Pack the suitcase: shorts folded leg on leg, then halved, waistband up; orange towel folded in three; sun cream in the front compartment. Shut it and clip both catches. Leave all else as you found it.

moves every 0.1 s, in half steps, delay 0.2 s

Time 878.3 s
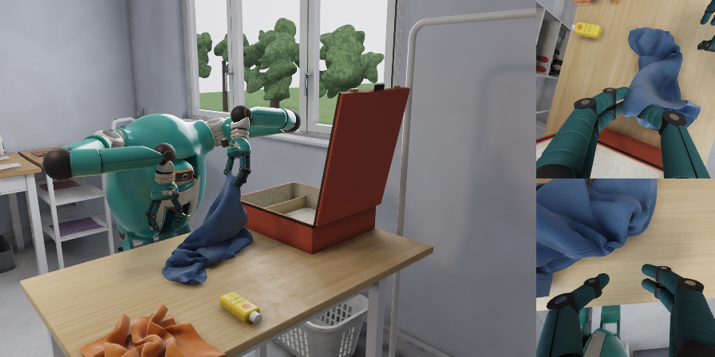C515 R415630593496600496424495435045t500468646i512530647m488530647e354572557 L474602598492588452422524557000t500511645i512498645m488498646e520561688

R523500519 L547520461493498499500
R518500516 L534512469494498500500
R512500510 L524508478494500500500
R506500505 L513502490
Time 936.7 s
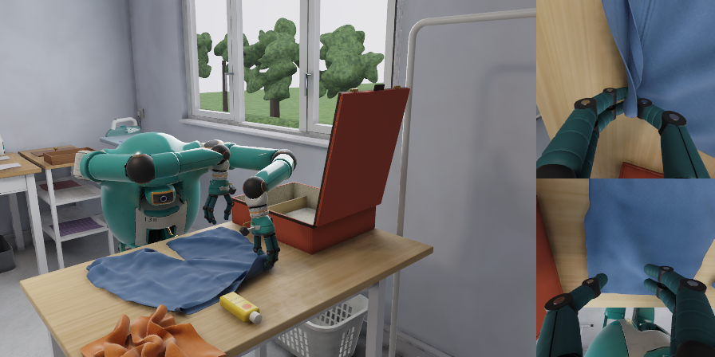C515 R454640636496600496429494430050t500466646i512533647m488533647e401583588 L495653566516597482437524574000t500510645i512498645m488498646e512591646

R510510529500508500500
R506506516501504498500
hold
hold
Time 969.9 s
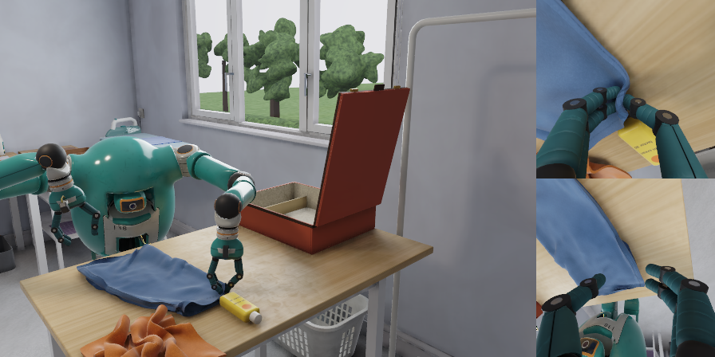C515 R366618540516598514408519466055t500463645i512535647m488535647e288586542 L466656531497599488600503497000t500503644i512486646m488486646e478604613

L502494505479500488500
L502492505479500488500
L502492505479500488500
L500492504480500491500
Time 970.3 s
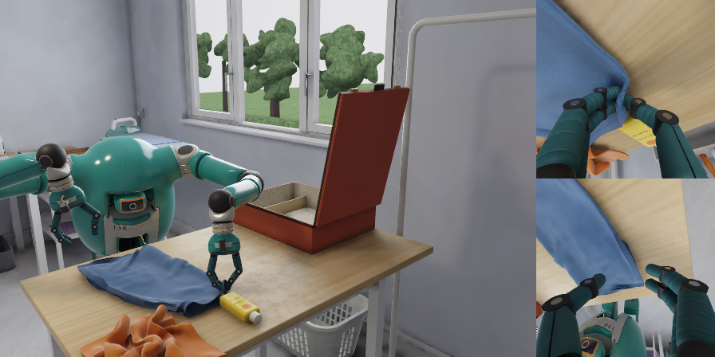C515 R366618539516598514408519466055t500463645i512535647m488535647e288586542 L467654532508595470600491499000t500503644i512486646m488486646e484605621

L500494504482498491500
L501496503488498492500
L501498503492500494500
hold
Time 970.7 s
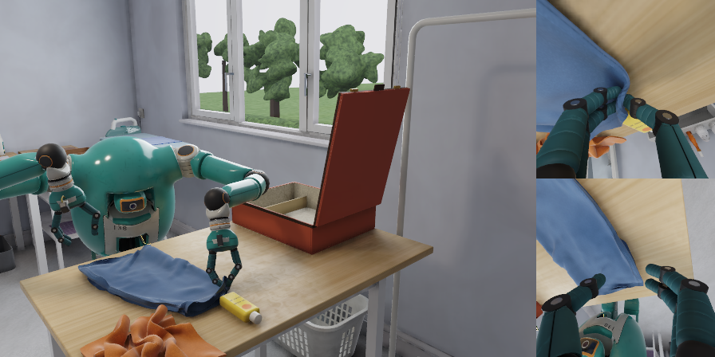C515 R366618540516598514408519466055t500463645i512535647m488535647e288586542 L467652533515590458599484501000t500503644i512486646m488486646e488606626

hold
hold
hold
hold
hold
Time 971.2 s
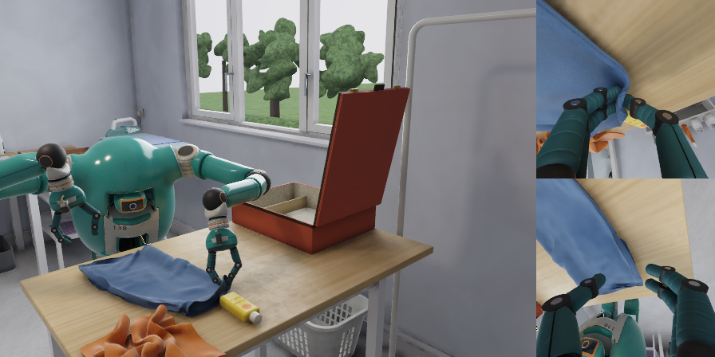C515 R366618539516598514408519466055t500463645i512535647m488535647e288586542 L467652533516589457599483501000t500503644i512487646m488486646e488606627

L498500499
L497500496 B500500502
L495500496500502500500 B500499504
L493500492 B500499505
L489500490500502500500 B500499506
L486500489500504500500 B500499508
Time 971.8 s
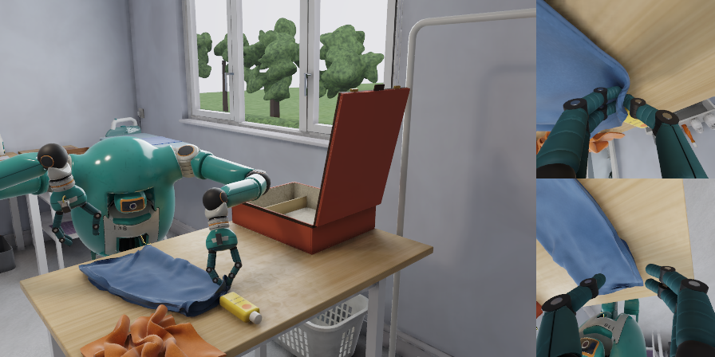C515 R367618539515598514408519465055t500463645i512535647m488535647e289586542 L467652533516589457599483501000t500503644i512487646m488486646e488606627

L485502486500504500500 B500499510
L482502482500504500500 B500498512
L479500480498506499500 B500498514
L476500481498506499500 B500498515
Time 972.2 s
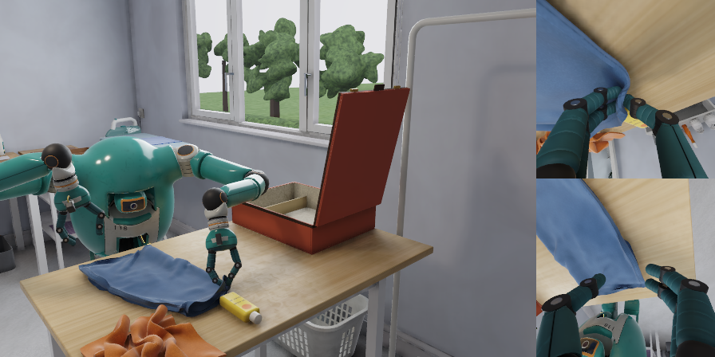C515 R370618540515598514409519463055t500463645i512535647m488535647e292586539 L467652533515589457599484502000t500503644i512487646m488486646e486606627

L475500480500506500500 B500498516
L472500476500508500500 B500497517
L471500474500508500500 B500497518
L470500473500508500500 B500497519
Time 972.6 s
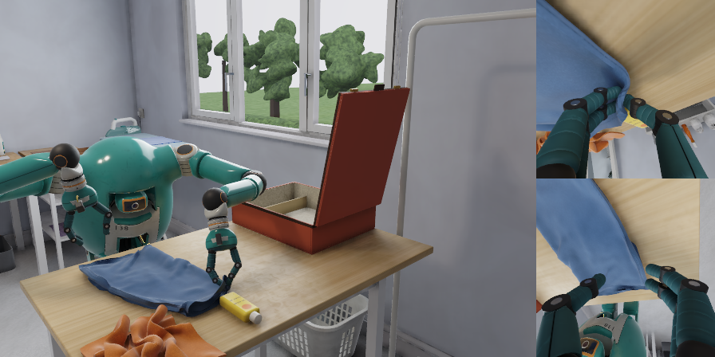C515 R375618540514598515411519458055t500463645i512535647m488535647e297586536 L467652533515589456599483501000t500503644i512487646m488486646e484607628

L468500471500508500500 B500497521
L466500471500508500500 B500497522
L465500470498508499500 B500497522
L465498469498510499500e477492473 B500497522
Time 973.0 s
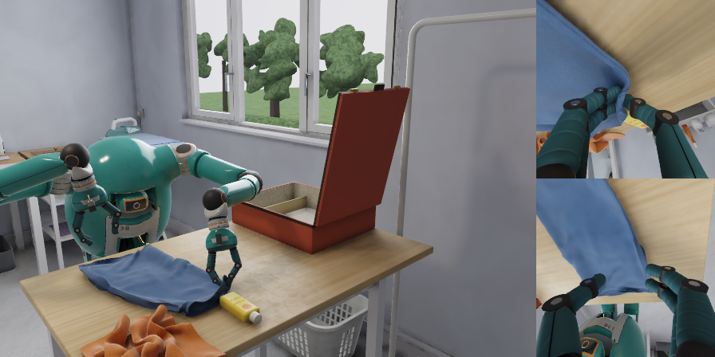C515 R383618541513598516415519452055t500463645i512535647m488535647e304586532 L467652533515589457599484502000t500503644i512487646m488486646e480607629

L463500469500510500500 B500496523
L464500468500510500500 B500496524
L463502467500510500500 B500497524
L463498466500510500500 B500497524
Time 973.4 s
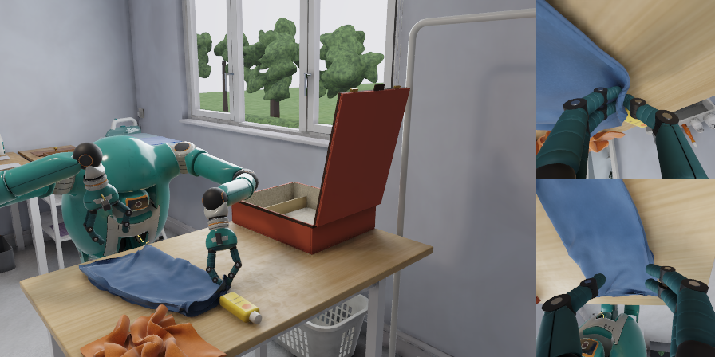C515 R389618542512598517418519447055t500463645i512535647m488535647e312586527 L466652533515589457599484501000t500503644i512487646m488486646e476606631

L461500468500510500500 B500496524
L462500468498508499500 B500496524
L463500467499508499500 B500497524
L465500470500510500500 B500497523
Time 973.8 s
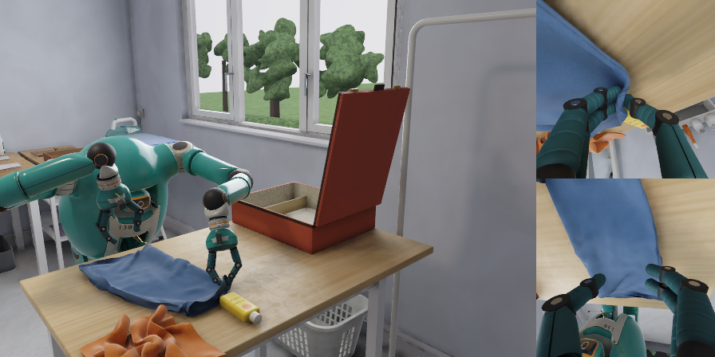C515 R397618544511598518422519440055t500463645i512535647m488535647e321586524 L466652533516589456599483502000t500503644i512487646m488486646e471606632

L467500471500510500500 B500497523
L466500469500508500500 B500497522
L465500470500508500500 B500497521
L468500472499508499500 B500497520
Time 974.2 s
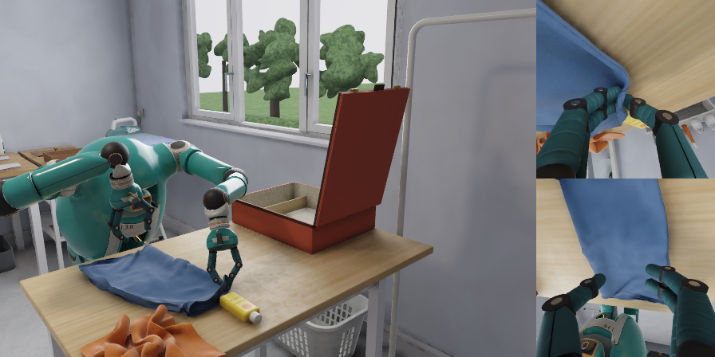C515 R404618546509598518426519435055t500463645i512535647m488535647e330586521 L467652533515589457599484501000t500503644i512487646m488486646e467605633

L471500475499508499500 B500497520
L470498476500508500500 B500497519
L472498477500506500500 B500497517
L476500478500506500500 B500497515
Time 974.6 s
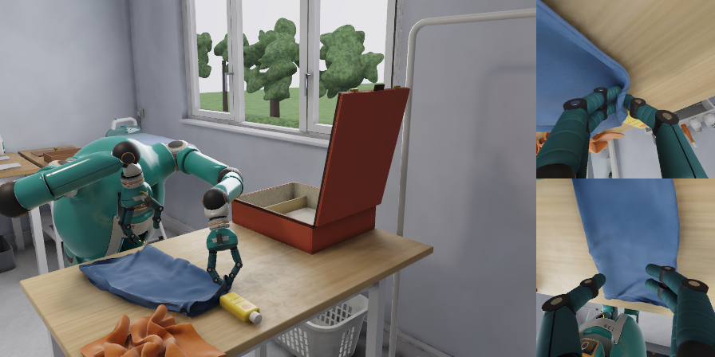C515 R410618549508598519430519431055t500463645i512535647m488535647e338586519 L467652533515589457599483501000t500503644i512487646m488486646e462605633

L479500481500506500500 B500498514
L481500482499506498500 B500498513
L482500484 B500499512
L485500487500504500500 B500499510
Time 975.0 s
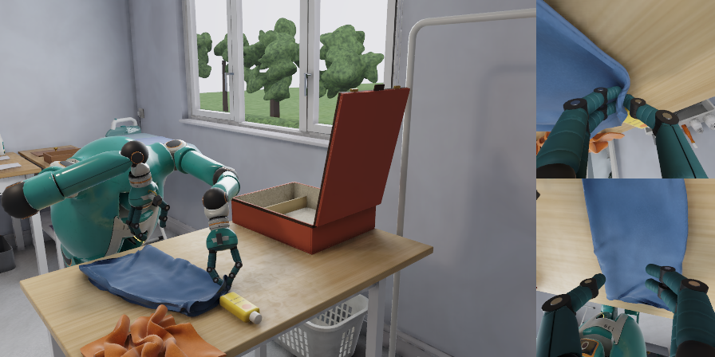C515 R415618551507598519434519428055t500463645i512535647m488535647e343586518 L467652533516589456599483501000t500503644i512487646m488486646e459604633

L487500490 B500499508
L491500492500502500500 B500499507
L494500492 B500499505
L496500495 B500499503
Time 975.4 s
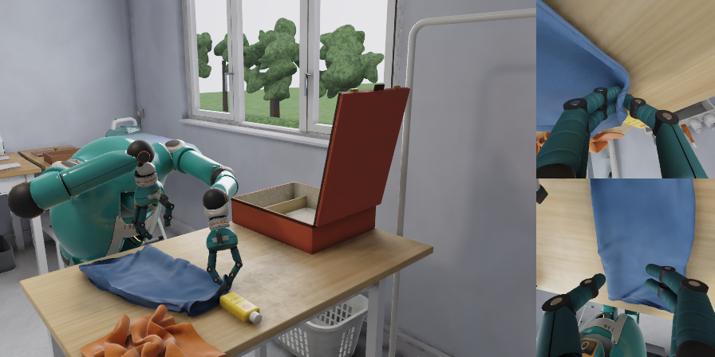C515 R417618552507598519435519426055t500463645i512535647m488535647e347586517 L467652533516589457599483502000t500503644i512487646m488486646e457604634

hold
hold
R501500492500506500500t500498500i500503500m500503500
R503500483498514501500
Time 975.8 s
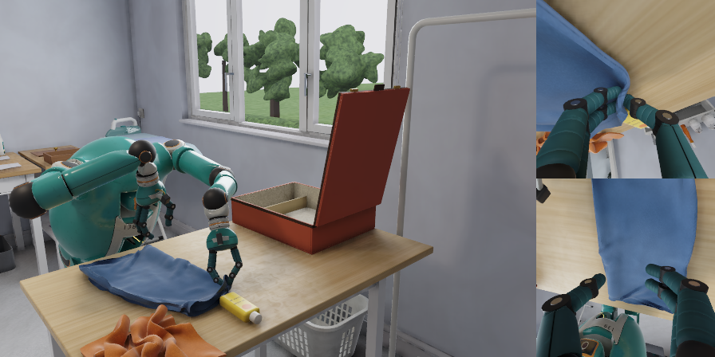C515 R417618552507598519435519426055t500463645i512535647m488535647e347586517 L467652533516589457599483502000t500503644i512487646m488486646e456604633

R504502475498520501500
R507504468497526502500
R507504465497528502500
R508504467496528501500
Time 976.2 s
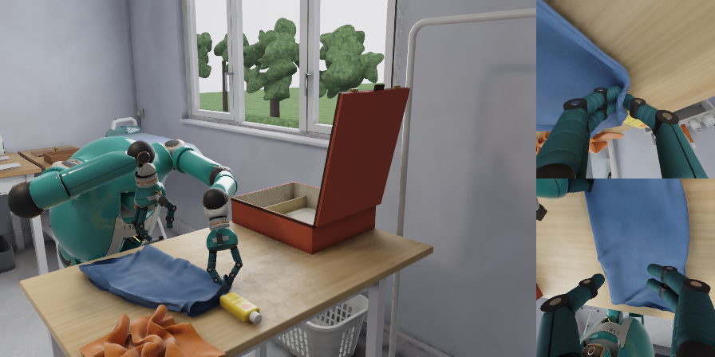C515 R418618547508598517425518436059t500462645i512538647m488538647e346586517 L467652533516589457599483502000t500503644i512487646m488486646e456604633

R508506467496530501500
R508506467497530502500
R508506467497528502500
R508508470496528501500
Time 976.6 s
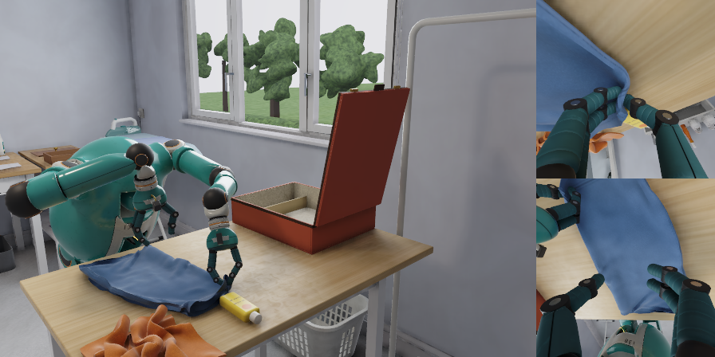C515 R420620539511599512412515456059t500462645i512538647m488538647e345585517 L467652533516589457599483502000t500503644i512487646m488486646e456604633

R508508470496528501500
R510508469497528502500
R511508470497528502500
R512510472496530501500
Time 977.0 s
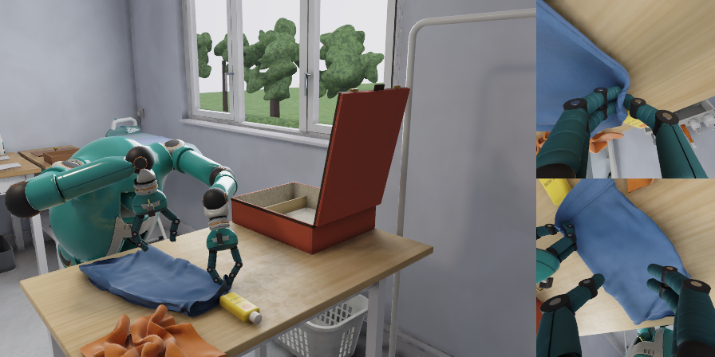C515 R422621531511599507404513476059t500462645i512538647m488538647e345585517 L467652533516589457599483502000t500503644i512487646m488486646e456604633

R513510473497530500500
R513510473497528500500
R514510475497528502500
R515510477497528502500
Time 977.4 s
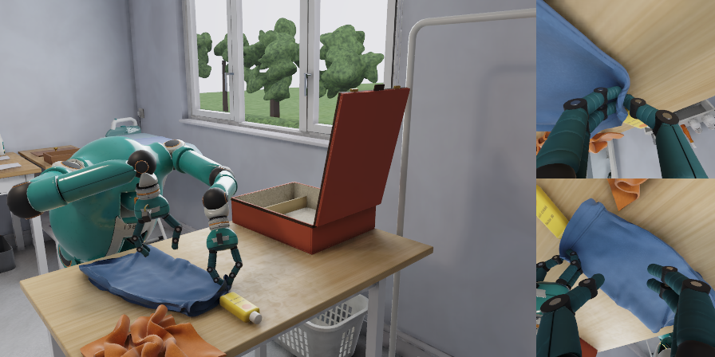C515 R425624525512599502401512497059t500462645i512538647m488538647e346586517 L467652533516589457599483502000t500503644i512487646m488486646e456604633

R516510478497528502500
R516512478497528502500
R518512477498528501500
R518512477501530502500
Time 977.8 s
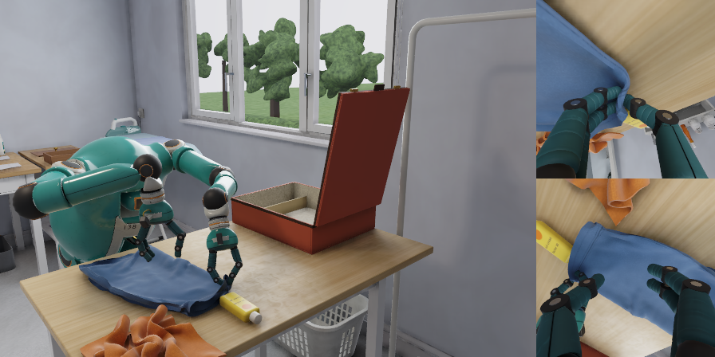C515 R429626520510599498402510519059t500462645i512538647m488538647e350587518 L467652533516589457599483502000t500503644i512487646m488486646e456604633

R516514478503530500500
R516516478501528502500
R516518478502528503500
R518518480502528503500
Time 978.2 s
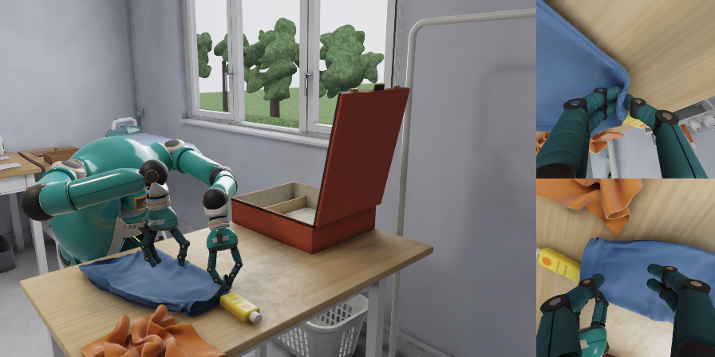C515 R432629515508600498409508540059t500462645i512538647m488538647e354588518 L467652533516589457599483502000t500503644i512487646m488486646e456604633

R518518480501528502500
R518518480503528500500
R518520480503528500500
R518520480501528502500
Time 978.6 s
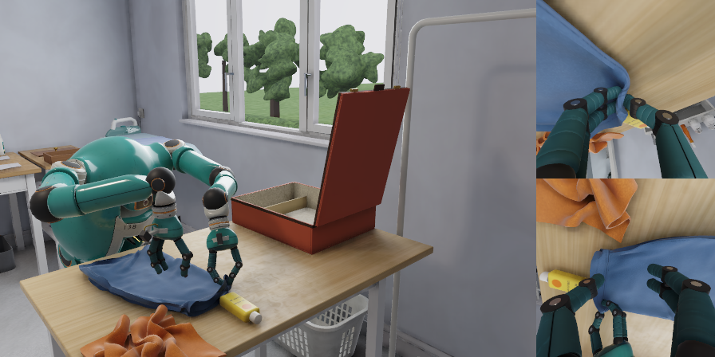C515 R436633511507600499418506557059t500462645i512538647m488538647e359590520 L467652533516589457599483502000t500503644i512487646m488486646e456604633

R516518481501526502500
R514516485501522502500
R509512489501518502500
R507508493500512500500
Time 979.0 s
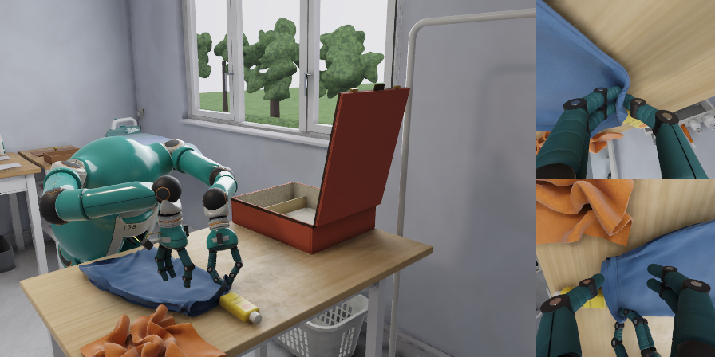C515 R439637507505600499431504572059t500462645i512538647m488538647e364592521 L467652533516589457599483502000t500503644i512487646m488486646e456604633

hold
R502504499500502500500
hold
hold
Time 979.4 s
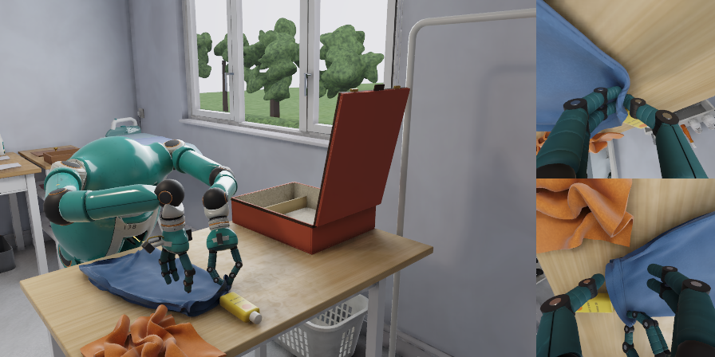C515 R440638506505600499435504576059t500462645i512538647m488538647e365592522 L467652533516589457599483502000t500503644i512487646m488486646e456604633

R509504499502502503500t500501500i500499500m500499500
R518510497507504507500
R526516496511508512500
R529522496512510513500
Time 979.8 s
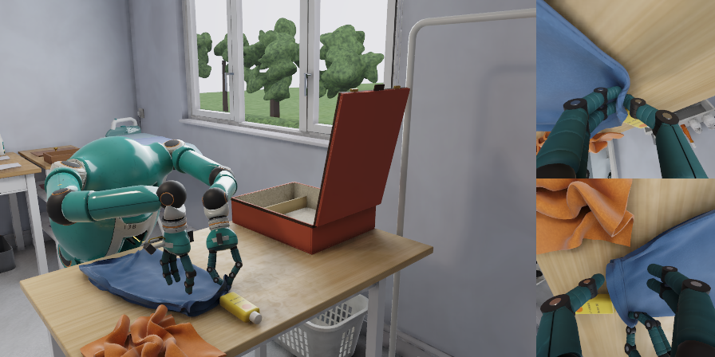C515 R442640506501600504437498577058t500462645i512537647m488538647e369592524 L467652533516589457599483502000t500503644i512487646m488486646e456604633

R523526498510510515500
R513528498508508511500
R508530497
R503534498501502502500
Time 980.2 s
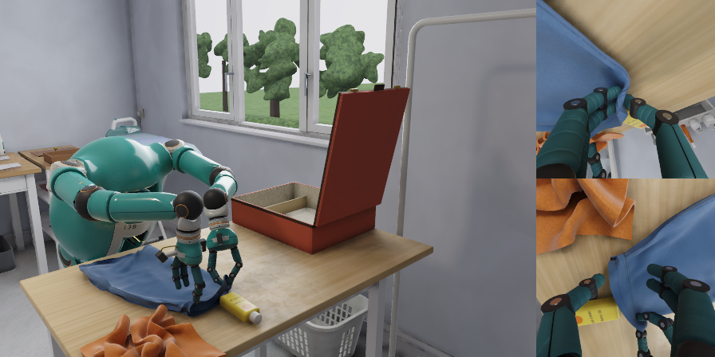C515 R447646506492599512443486581058t500462645i512537647m488537647e384593533 L467652533516589457599483502000t500503644i512487646m488486646e456604633

R500534497
R502530499
R502524499
R500518500
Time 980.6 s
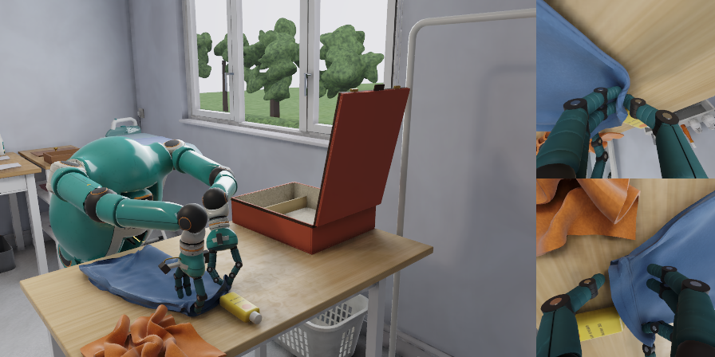C515 R447652505492599512443485581058t500462645i512537647m488537647e386596535 L467652533516589457599483502000t500503644i512487646m488486646e456604633

hold
hold
hold
hold
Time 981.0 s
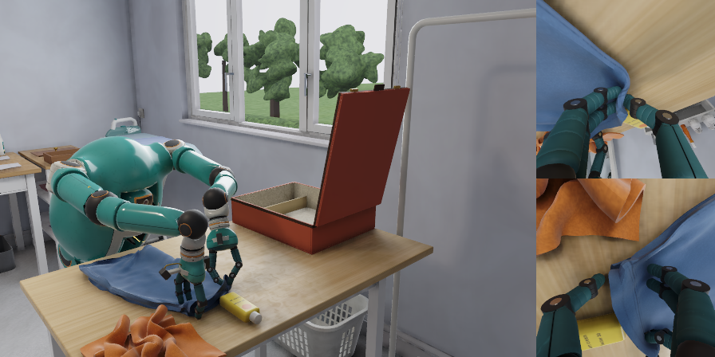C515 R447654505492599512443486581058t500462645i512537647m488537647e386597535 L467652533516589457599483502000t500503644i512487646m488486646e456604633

hold
R500504500
R500506500
R500508500
R500506500
R500508500t500499500
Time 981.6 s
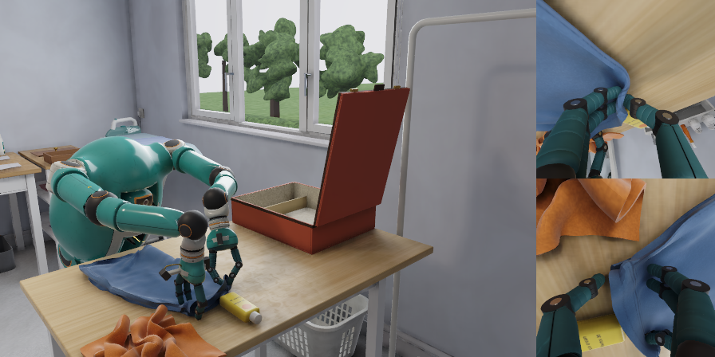C515 R447655505492599512443486581058t500462645i512537647m488537647e386598535 L467652533516589457599483502000t500503644i512487646m488486646e456604633

hold
Rt500499501
hold
Rt500498501
hold
Rt500503501i500496500m500496500
Rt500504500i500495500m500495500
Rt500505500i500495500m500495500
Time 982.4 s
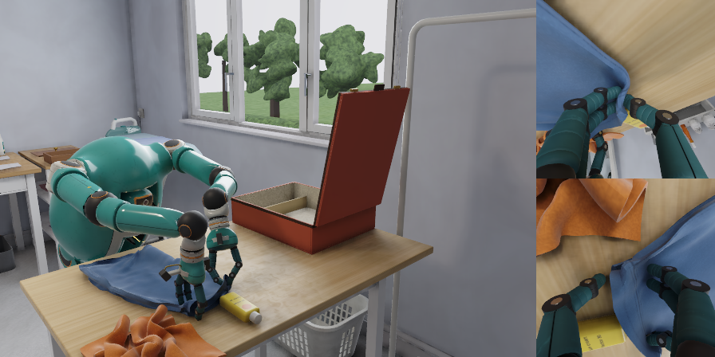C515 R447655505493599511443487581057t500463645i512537647m488537647e386598534 L467652533516589457599483502000t500503644i512487646m488486646e456604633

Rt500505500i500495500m500495500
Rt500505500i500495500m500495500
Rt500505500i500495500m500495500
Rt500505500i500495500m500495500
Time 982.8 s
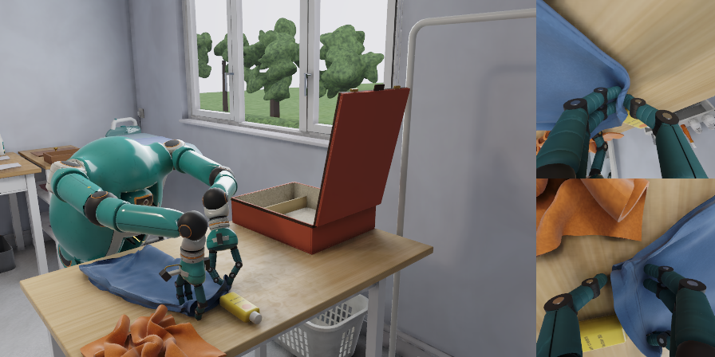C515 R447655505493599511443487581046t500467645i512531647m488531647e386598534 L467652533516589457599483502000t500503644i512487646m488486646e456604633

Rt500505500i500495500m500495500
Rt500505500i500495500m500495500
Rt500505500i500495500m500495500
Rt500505500i500494500m500494500
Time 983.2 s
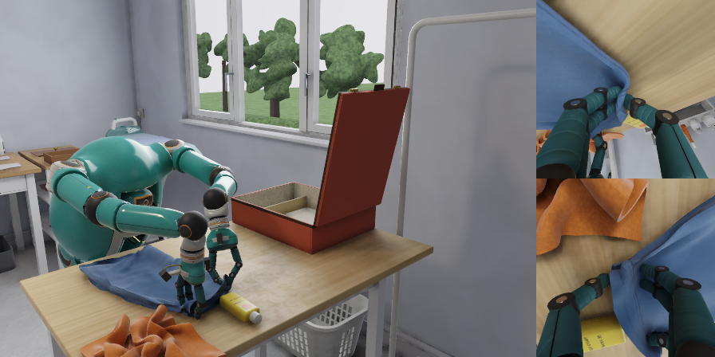C515 R447655505493599511443487581038t500471645i512526647m488526647e386598534 L467652533516589457599483502000t500503644i512487646m488486646e456604633

Rt500505500i500494500m500494500
Rt500505500i500494499m500494499
R500506500t500505500i500494499m500494499
R500508500t500505500i500494499m500494499
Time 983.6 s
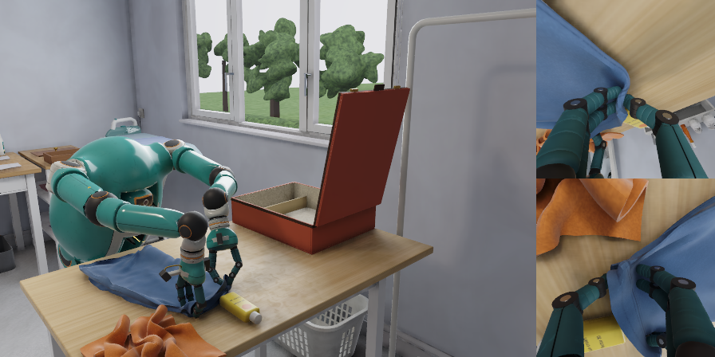C515 R447656505492599512443486581026t500477645i512520647m488521647e386598535 L467652533516589457599483502000t500503644i512487646m488486646e456604633

Rt500504500i500495500
Rt500504500i500495500m500495500
Rt500504500i500495500m500495500
R500508500t500505500i500494499m500494499
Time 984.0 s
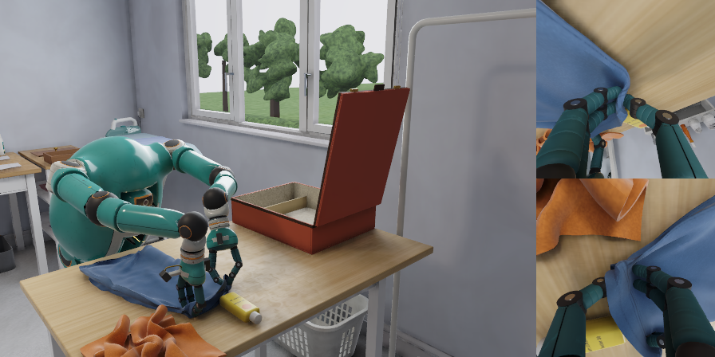C515 R447656505492599512443486581019t500481645i512517647m488517647e386598535 L467652533516589457599483502000t500503644i512487646m488486646e456604633

Rt500505500i500493499m500493499
Rt500505500i500493499
Rt500506499i500493499m500499499
Rt500506499i500498499
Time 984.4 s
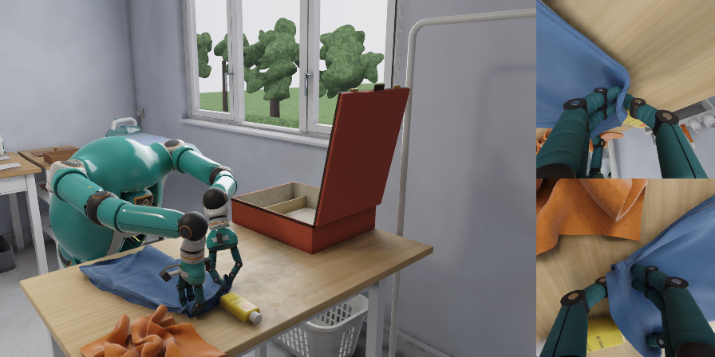C515 R447656506492599512443486581012t500485646i512514647m488515647e387598535 L467652533516589457599483502000t500503644i512487646m488486646e456604633

Rt500506499
Rt500506500
Rt500506499m500500501
Rt500507499i500498499
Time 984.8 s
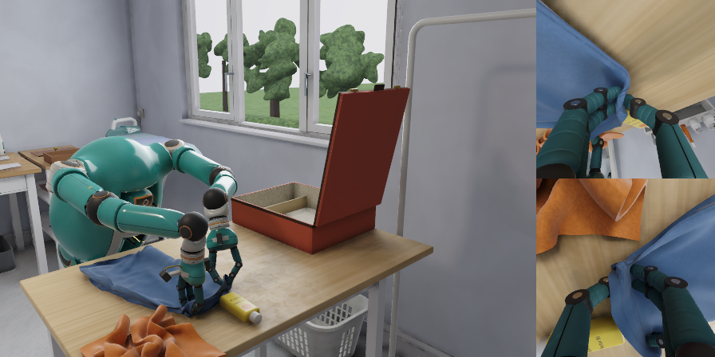C515 R447656506492599512443486581009t500489646i512515647m488516647e387598535 L467652533516589457599483502000t500503644i512487646m488486646e456604633

Rt500503499m500499500
Rt500512494i500489496m500491496
Rt500522487i500481492m500482492
Rt500528482i500476489m500477490
R499506498t500525484m500479491
Rm500481492
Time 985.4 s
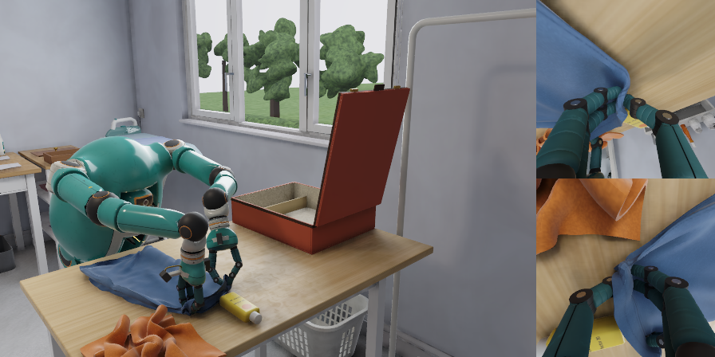C515 R447656506492599512443485581001t500495644i512513646m488513645e387598535 L467652533516589457599483502000t500503644i512487646m488486646e456604633

R500508497
hold
hold
hold
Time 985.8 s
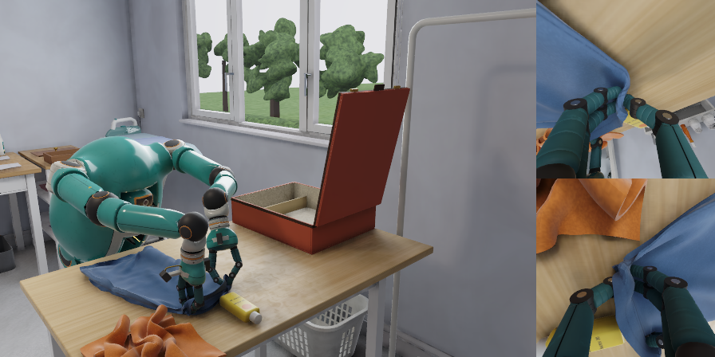C515 R447656506492599512443485581001t500495644i512512646m488513645e387598535 L467652533516589457599483502000t500503644i512487646m488486646e456604633

R499508498
hold
hold
hold
hold
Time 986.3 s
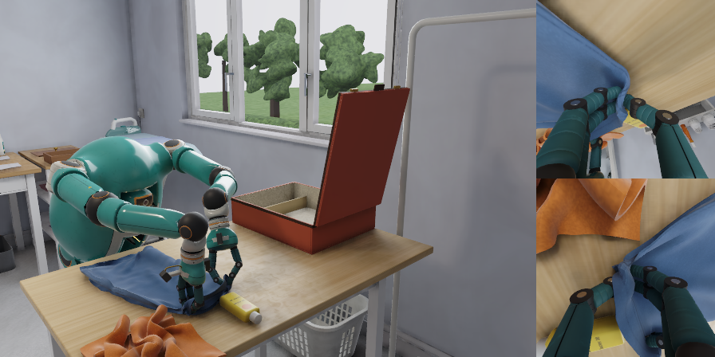C515 R447656506492599512443485581001t500495644i512512646m488513645e387598535 L467652533516589457599483502000t500503644i512487646m488486646e456604633

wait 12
R500502497495498496500 L500498500504500502500
R499494498490496490500 L502494499508500504500
R496484501488496484500 L502488499512500506500
R493474505485494479500 L500482500515500507500
R493466510482492478500 L500476503516500506500
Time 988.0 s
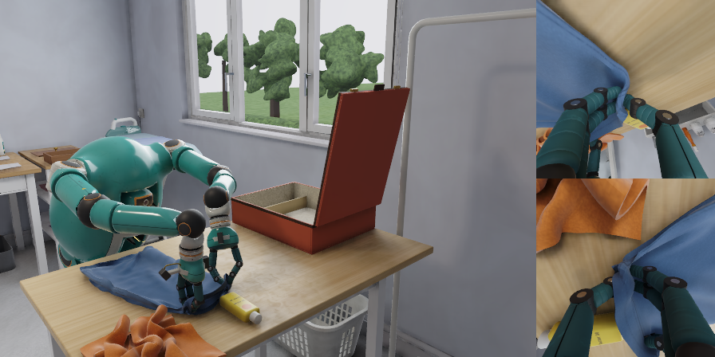C515 R447654506498600506441494580000t500495644i512511645m488512645e378598529 L467651533513591461599486501000t500503644i512487646m488486646e453601630

R489462513482494478500 L498474504516502508500
R489462513485494479500 L497472502513502508500
R491464511486494480500i500480491 L495472503511500505500
R493466510490498485500 L495474503506502501500
